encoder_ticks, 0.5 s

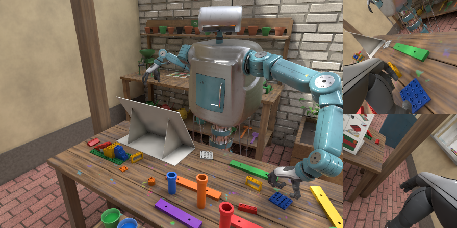R joints -49 19 92 120 86 -84 -29, 97 -581 217, 0 0 -100, 97 -26 0, 96, tips 15 -12 123, 21 106 124, 4 106 125. L joints 78 79 -112 66 142 -70 -129, 327 521 47, 0 0 -100, 5 100 0, 35, tips 15 -12 111, 15 -81 112, 6 -43 75. Torso joints 292. Base. Camera 1058 738 654, -60 -69 -40, -75 66 -2
1490,2259,3094,3415,3030,1098,1722,96,15,-12,123,21,106,124,4,106,125,2935,2944,776,2799,3665,1251,576,35,15,-12,111,15,-81,112,6,-43,75,292,0,0,2048

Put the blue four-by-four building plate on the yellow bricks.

1490,2259,3094,3415,3030,1098,1722,96,15,-12,123,21,106,124,4,106,125,2854,2880,781,2710,3727,1263,511,35,15,-12,111,16,-81,112,7,-43,75,292,0,0,2048
